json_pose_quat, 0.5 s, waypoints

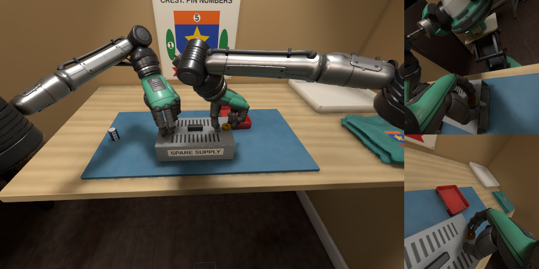R 533 -92 98, 0 -1 -100, 50 -87 1, 36, tips 15 21 124, 24 71 125, 6 72 125, -10 40 66, -22 39 60. L 532 88 98, 0 -1 -100, 85 53 0, 36, tips 15 -22 124, 23 -73 126, 6 -72 125, -10 -40 66, -21 -40 60. Base. Head -3 33. Camera 150 -5 393, 76 -4 -65, -5 -100 1
{"right": {"position": [0.533, -0.092, 0.098], "rotation": [0.005, 0.967, 0.257, -0.004], "gripper": 0.036, "thumb": [0.015, 0.021, 0.124], "index": [0.024, 0.071, 0.125], "middle": [0.006, 0.072, 0.125], "ring": [-0.010, 0.040, 0.066], "little": [-0.022, 0.039, 0.060]}, "left": {"position": [0.532, 0.088, 0.098], "rotation": [0.004, 0.484, 0.875, -0.004], "gripper": 0.036, "thumb": [0.015, -0.022, 0.124], "index": [0.023, -0.073, 0.126], "middle": [0.006, -0.072, 0.125], "ring": [-0.010, -0.040, 0.066], "little": [-0.021, -0.040, 0.060]}, "base": [0.000, 0.000, 0.000], "head": [-0.051, 0.568]}

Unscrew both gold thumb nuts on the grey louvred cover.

{"right": {"position": [0.532, -0.093, 0.100], "rotation": [0.006, 0.967, 0.256, -0.004], "gripper": 0.023, "thumb": [0.015, 0.028, 0.124], "index": [0.024, 0.067, 0.125], "middle": [0.006, 0.065, 0.126], "little": [-0.021, 0.039, 0.060]}, "left": {"position": [0.533, 0.086, 0.100], "rotation": [0.005, 0.484, 0.875, -0.004], "gripper": 0.025, "thumb": [0.015, -0.027, 0.124], "index": [0.024, -0.065, 0.126], "middle": [0.006, -0.067, 0.125]}, "base": [0.000, 0.001, 0.000], "head": [-0.054, 0.569]}
